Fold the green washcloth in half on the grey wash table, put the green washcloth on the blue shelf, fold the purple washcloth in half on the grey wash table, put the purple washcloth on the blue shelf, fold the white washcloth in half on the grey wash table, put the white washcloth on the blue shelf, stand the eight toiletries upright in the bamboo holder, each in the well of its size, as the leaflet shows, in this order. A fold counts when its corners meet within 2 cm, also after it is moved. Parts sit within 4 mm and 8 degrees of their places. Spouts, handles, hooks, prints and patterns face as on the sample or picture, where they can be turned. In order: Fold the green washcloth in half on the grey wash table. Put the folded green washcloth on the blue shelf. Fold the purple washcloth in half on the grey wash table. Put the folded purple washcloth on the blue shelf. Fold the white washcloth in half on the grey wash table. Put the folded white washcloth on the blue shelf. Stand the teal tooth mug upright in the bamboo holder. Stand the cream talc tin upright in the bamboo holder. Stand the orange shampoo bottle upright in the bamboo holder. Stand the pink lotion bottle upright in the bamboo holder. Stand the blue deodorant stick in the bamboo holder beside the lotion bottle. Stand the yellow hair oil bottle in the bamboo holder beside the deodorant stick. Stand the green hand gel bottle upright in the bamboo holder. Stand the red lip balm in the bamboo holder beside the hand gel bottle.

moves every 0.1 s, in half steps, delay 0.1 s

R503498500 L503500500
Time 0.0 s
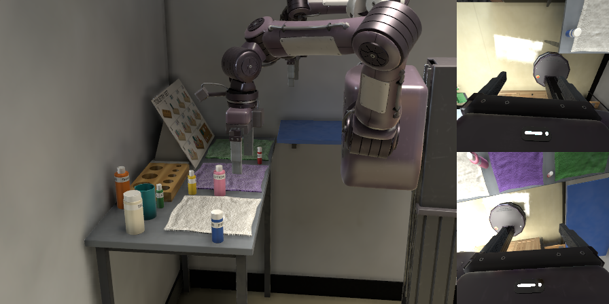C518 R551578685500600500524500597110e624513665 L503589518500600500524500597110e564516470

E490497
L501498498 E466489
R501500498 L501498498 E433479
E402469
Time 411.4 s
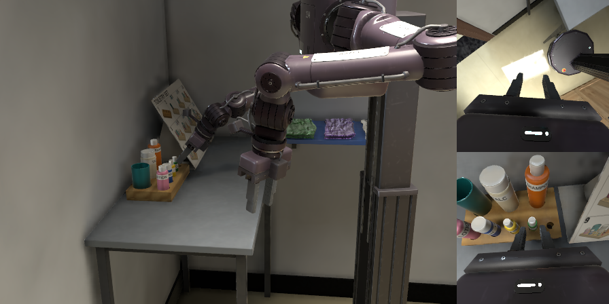C518 R453643681437577511517500599029e570573701 L511607499488599512571500570041e586525464

R551466506499504496503
R558470509499506496500
R561476512499506496500e543466516
R564484517499506496500e545462516
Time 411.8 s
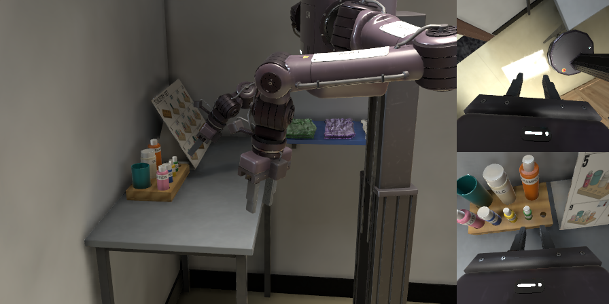C518 R465636682439579513520500598029e580566704 L511607499488598512571500570041e586525464

R567490523499506496504e549462508
R573494529499508496500e556460503
R577494537499508496500e561456497
R580494542499508494500e567458488
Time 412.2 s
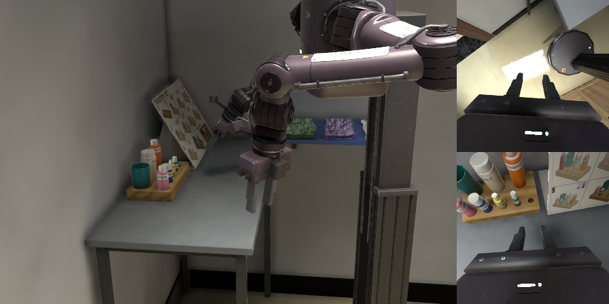C518 R481634689443581515526500597033e592556705 L511607499488599512571500570041e586525464

R581494544499508494500e579478460
R579496545499508496500e585500428
R574496544499508496500e580510413
R569498539499508496500e563512414
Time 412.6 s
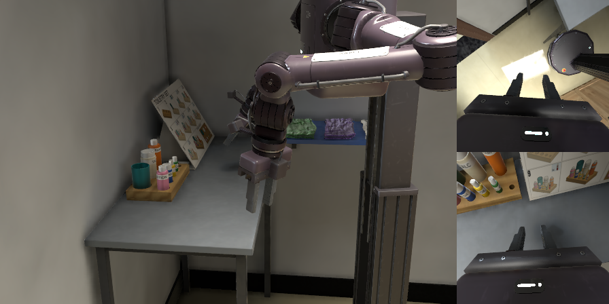C518 R496633697446583517531500595033e606554697 L511607499488599512571500570041e586525464

R564500536499508496500e549510422
R559502531499506496500e538510427
R556504527499506496500e528514429
R554508526499506496500e520518431
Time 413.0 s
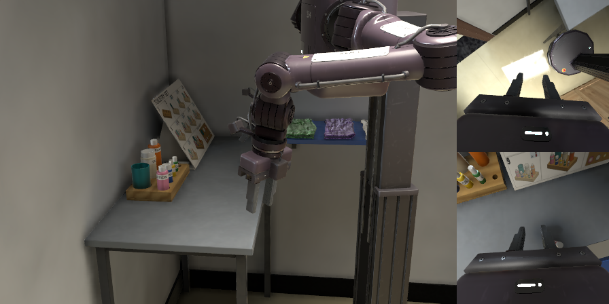C518 R511634705450584519536500593033e619557675 L511607499488599512571500570041e586525464

R554508526499506496500e512518433
R549510525497504497500e507516443
R545514522497504497500e503516452
R538516520e498516459
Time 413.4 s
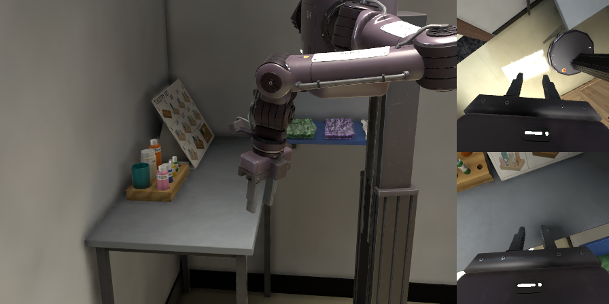C518 R522636710453586520539500592033e621560662 L511607499488598512571500570041e586525464

R533516517500504498500e495516464
R524516513e493516471
R517518510e491516480
R510520508e490516484
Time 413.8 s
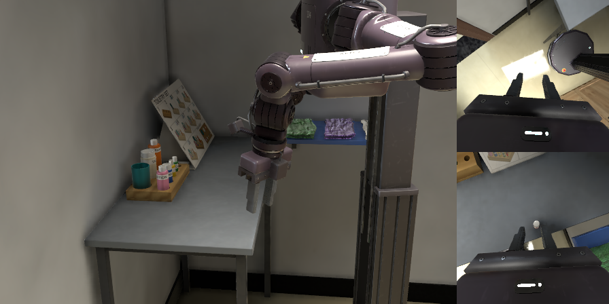C518 R527639713454586520541500591033e620563657 L511607499488598512571500570041e586525464

R508520506e490516486
Re494510491
R502504501
hold
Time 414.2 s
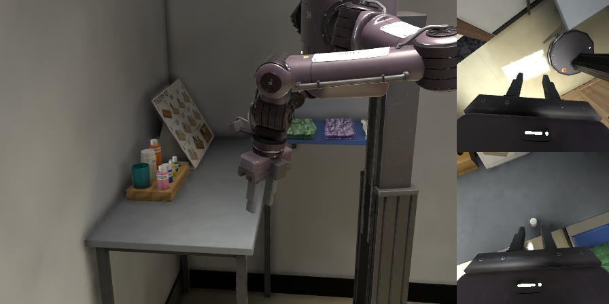C518 R529642713454586520541500591033e619566654 L511607499488598512571500570041e586525464

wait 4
R499498502
hold
hold
hold
R500506502e492508494
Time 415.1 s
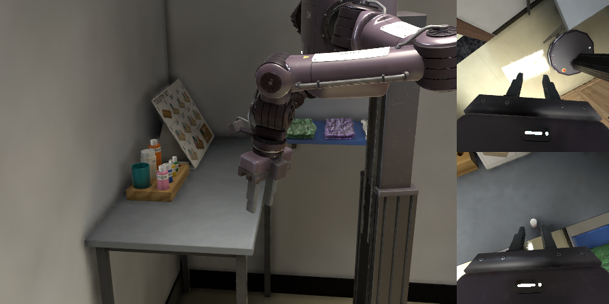C518 R528642714454586521541500591033e619566654 L511607499488598512571500570041e586525464

R497510503e487516491
R495516503e487514497
R493524506e488514503
R492528508e485514508
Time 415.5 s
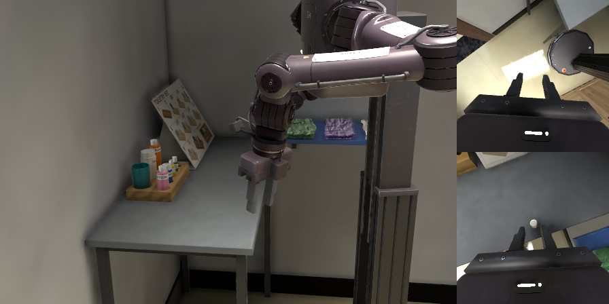C518 R527644714454586520541500591033e617568653 L511607499488598512571500570041e586525464

R490528509500500500497
R490526509
R491524506
R493518506
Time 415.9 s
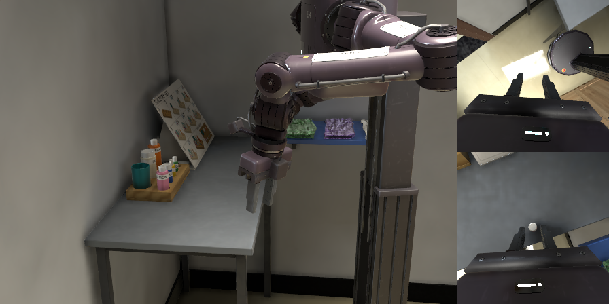C518 R525650715454587520541500591033e614571654 L511607499488598512571500570041e586525464

R497510503
R500504502
hold
hold
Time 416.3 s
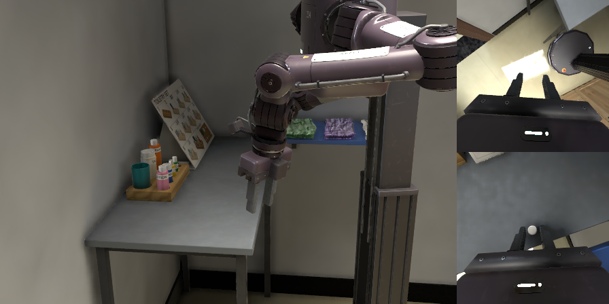C518 R524653716454586521541500591030e612573655 L511607499488598512571500570041e586525464

R500500500500500500493
hold
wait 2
R502500501
R502500501500500500493
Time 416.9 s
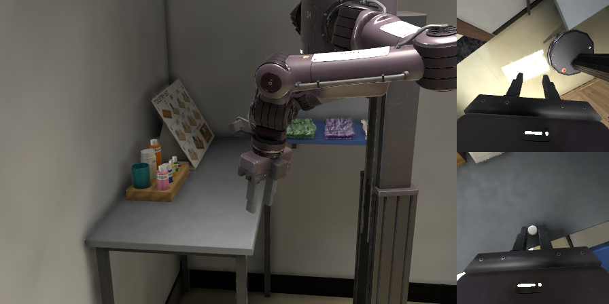C518 R524653716454586521541500591023e612573655 L511607499488598512571500570041e586525464

hold
R500500502500500500493
hold
hold
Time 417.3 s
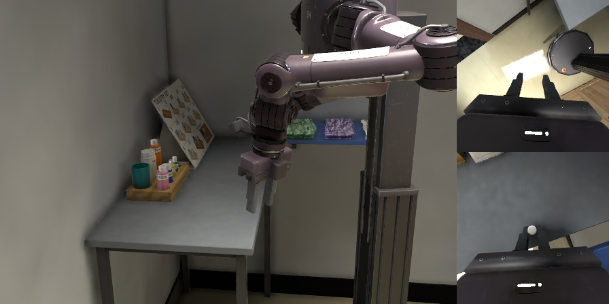C518 R524653716454587521541500591016e612573655 L511607499488598512571500570041e586525464

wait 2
R500494500
R500486500
R502480500
R500476500
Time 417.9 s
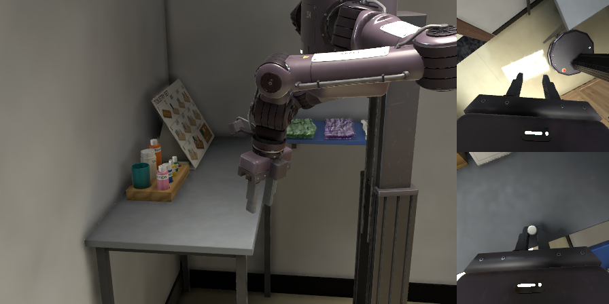C518 R524651716454587521541500591016e613572655 L511607499488598512571500570041e586525464

R500476500
R500482502
hold
hold
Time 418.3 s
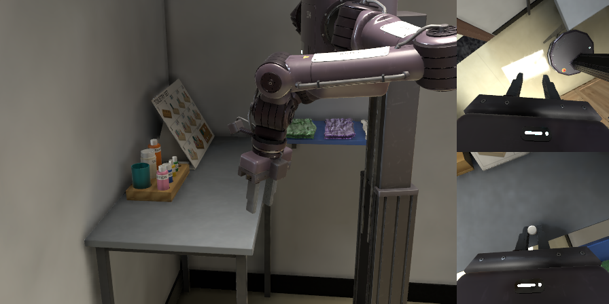C518 R524647716454587521541500591016e614571655 L511607499488598512571500570041e586525464

R500500500
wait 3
R493494498
R482490494
R469484489
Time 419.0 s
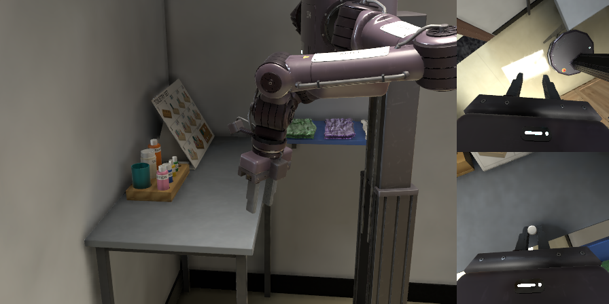C518 R523646715454586521541500591016e614571655 L511607499488598512571500570041e586525464

R459478483
R450476481
R443478479
R443482477
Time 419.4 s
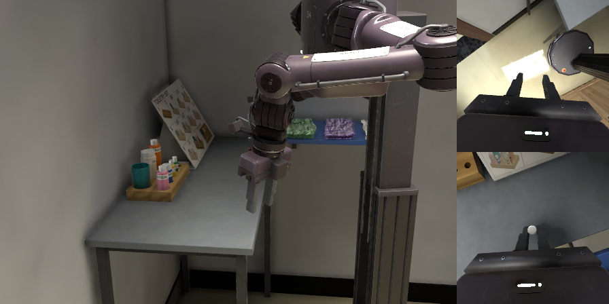C518 R514642712454587521541500591016e611574657 L511607499488598512571500570041e586525464

R442486475
R435492471
R428492466
R421492462
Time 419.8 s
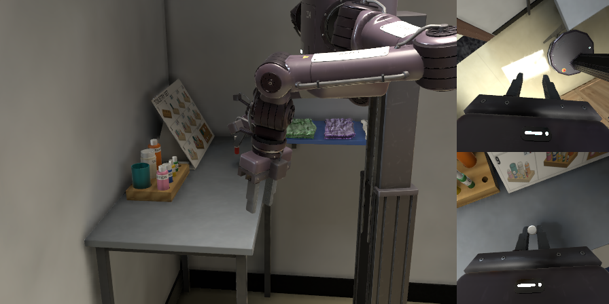C518 R498639705454587521541500591016e601581660 L511607499488598512571500570041e586525464

R416494461
R417494465
R422494466
R427496472
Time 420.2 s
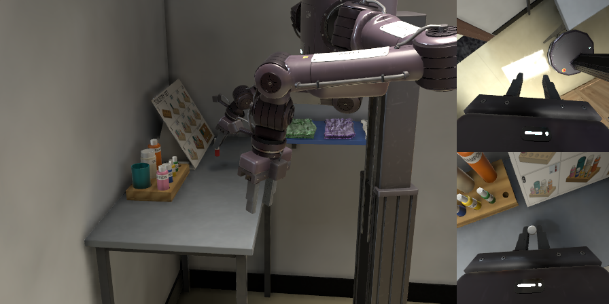C518 R482637698455587521541500591016e592586663 L511607499488599512571500570041e586525464

R434498481
R440500490
R443500495
R446502499
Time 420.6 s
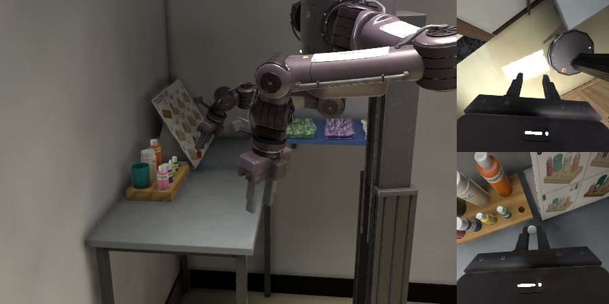C518 R465637693455587521541500591016e577590668 L511607499488598512571500570041e586525464

R449504500
R455504501
R461506501
R474508502
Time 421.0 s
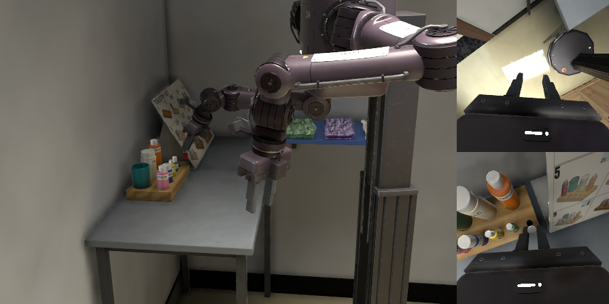C518 R455638692455587521541500591016e569591670 L511607499488599512571500570041e586525464

R483508504
R488512501
R492514502
R497514503
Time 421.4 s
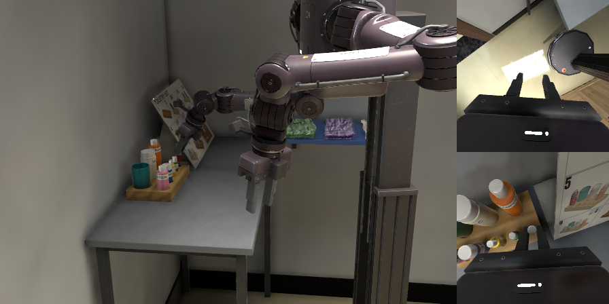C518 R450641693454587521541500591016e564591672 L511607499488598512571500570041e586525464

R498510500
R498504500
hold
hold
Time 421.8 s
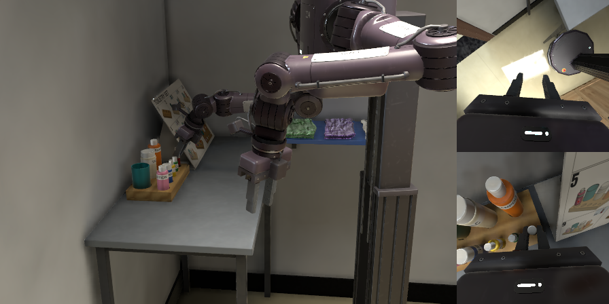C518 R448643693454587521541500591016e563591672 L511607499488599512571500570041e586525464

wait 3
R504500501
hold
hold
R502498500
hold
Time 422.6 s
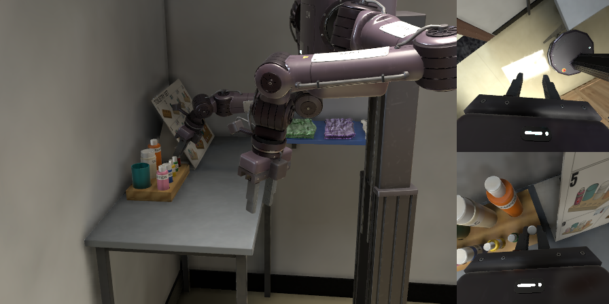C518 R449643693454587521541500591016e563591672 L511607499488599512571500570041e586525464

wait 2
R502500501
R500502502
R500504502
R502504501
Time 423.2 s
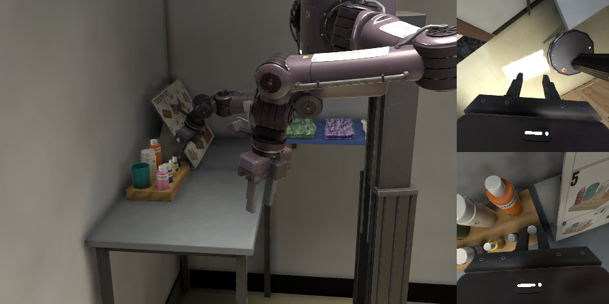C518 R449643693454587521541500591016e563591672 L511607499488599512571500570041e586525464

R502506501
R502508501
R502508501
R502506500
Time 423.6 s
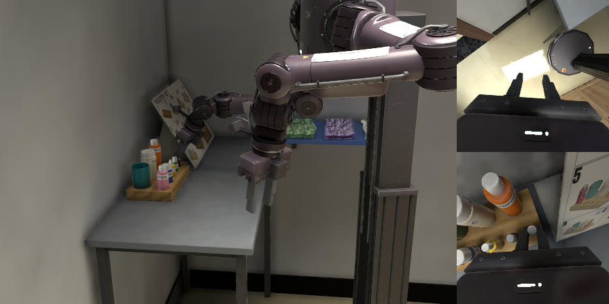C518 R449645693454587521541500591016e563591673 L511607499488599512571500570041e586525464

R502504500
hold
hold
hold
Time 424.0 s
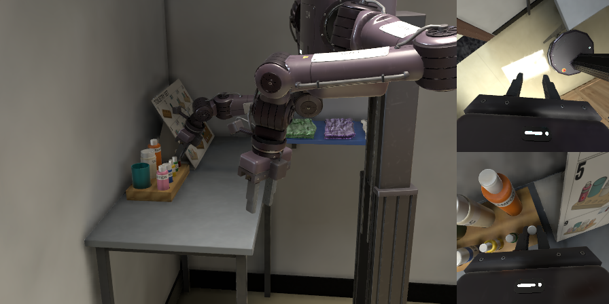C518 R449646693454587521541500591016e563591673 L511607499488599512571500570041e586525464

R500502502
R500504502
R502506500
R502510500
R502512501
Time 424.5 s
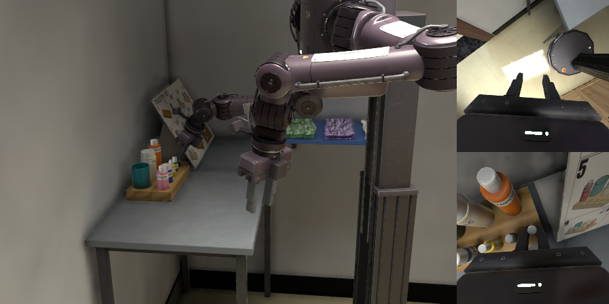C518 R449647693454587521541500591016e563591673 L511607499488598512571500570041e586525464

R500512502
R500512502
R502512501
R502508501
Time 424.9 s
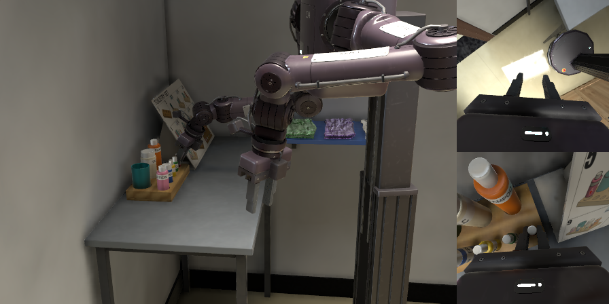C518 R449650693454587521541500591016e563590673 L511607499488598512571500570041e586525464

R502504500
hold
R502502501
hold
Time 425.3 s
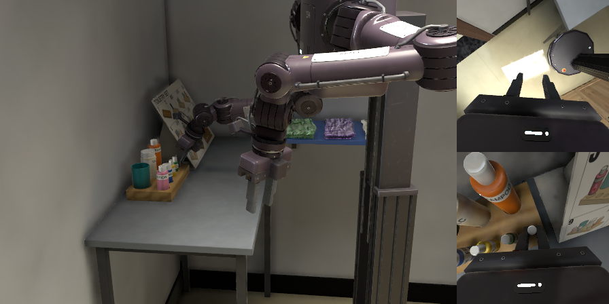C518 R449651693454586521541500591016e563590674 L511607499488598512571500570041e586525464

hold
R502502501500500500510
R502500501500500500508
hold
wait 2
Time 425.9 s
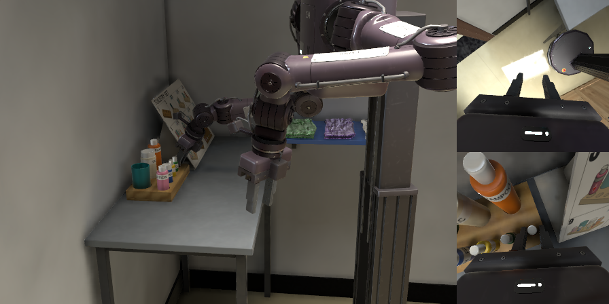C518 R449651693454586521541500591024e563590674 L511607499488599512571500570041e586525464

hold
hold
hold
hold
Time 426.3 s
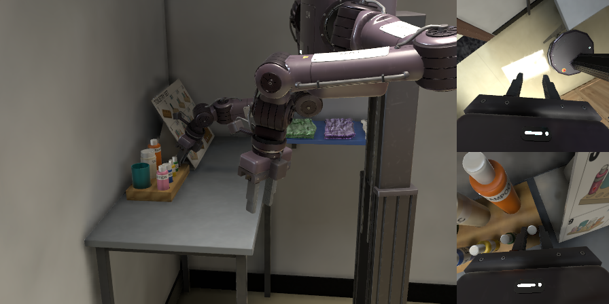C518 R449651693454586521541500591024e563590674 L511607499488598512571500570041e586525464

R504492499
R506486499e503498505
R512478497
R517472496
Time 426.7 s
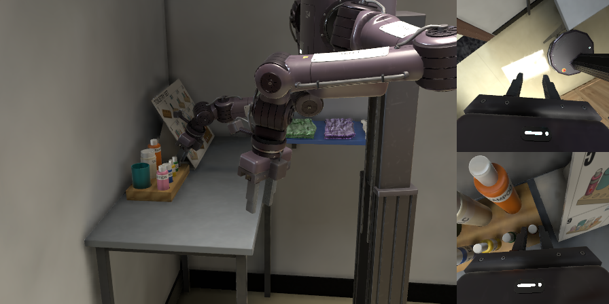C518 R450649692454586521541500591024e564590674 L511607499488599512571500570041e586525464

R521468493
R522468490500500500503
R530466487500498502500
R536464487500496502506
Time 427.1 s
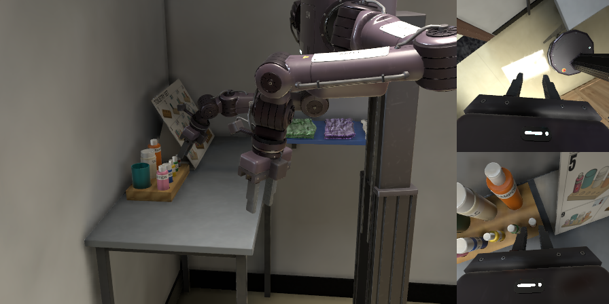C518 R454642690454586521540500591024e568590673 L511607499488599512571500570041e586525464

R540464486501496504500
R541468482501496504509
R542470479501494506500
R542470477501492506515
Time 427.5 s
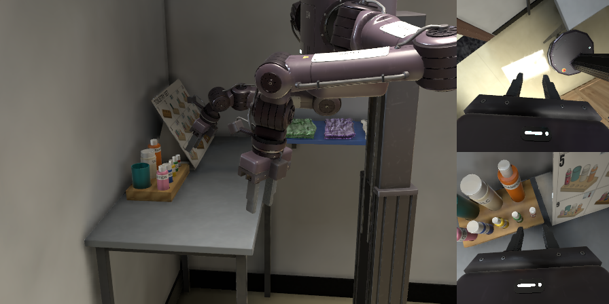C518 R463635686451585520537500593039e578589671 L511607499488598512571500570041e586525464

R545472475501490506500
R547472472502488508520
R549472472502488508500
R548472470502488508523e560462510
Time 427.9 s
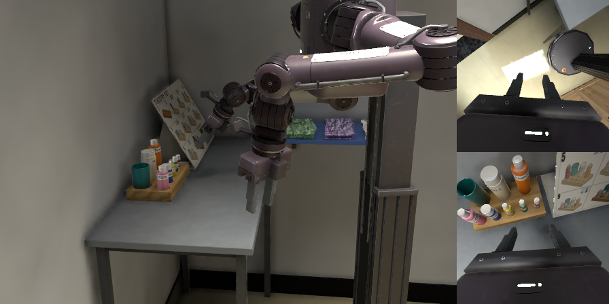C518 R474627680444581516529500596073e594583669 L511607499488598512571500570041e586525464

R546474468502486508500
R542478471502486508518
R535482475501490506500
R530484478501492506506
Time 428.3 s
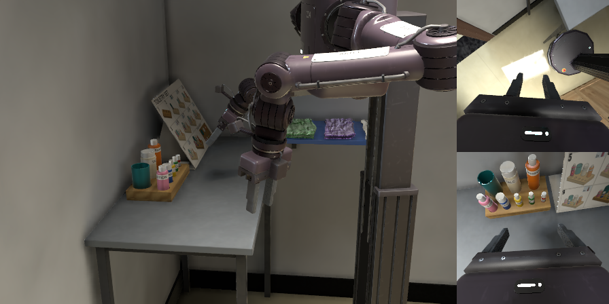C518 R482623674439578513520500598104e604576671 L511607499488598512571500570041e586525464

R523488486501492504500
R515494492
R507498496500498502500
hold
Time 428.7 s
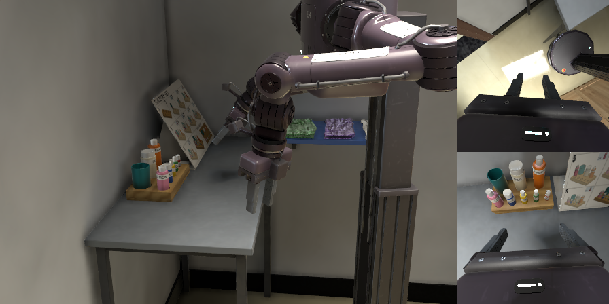C518 R486621670436576510516500599110e610570671 L511607499488598512571500570041e586525464

hold
hold
hold
hold
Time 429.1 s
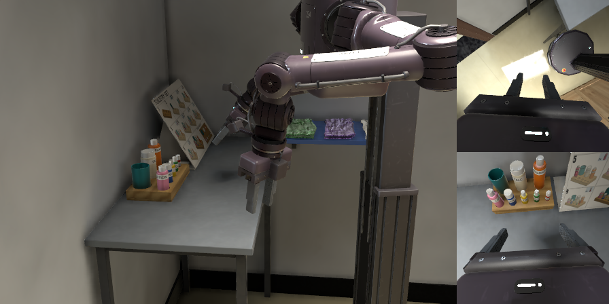C518 R486621670436576510516500599110e610570671 L511607499488598512571500570041e586525464

R503500503
hold
hold
hold
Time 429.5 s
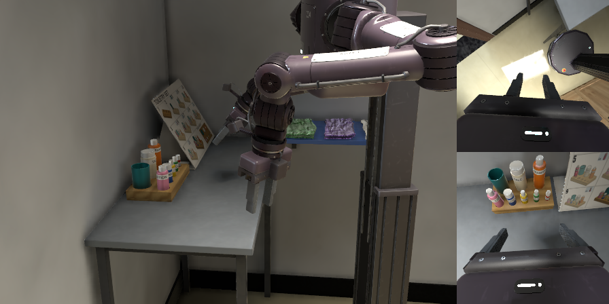C518 R486621670436576510516500599110e611570671 L511607499488598512571500570041e586525464

done
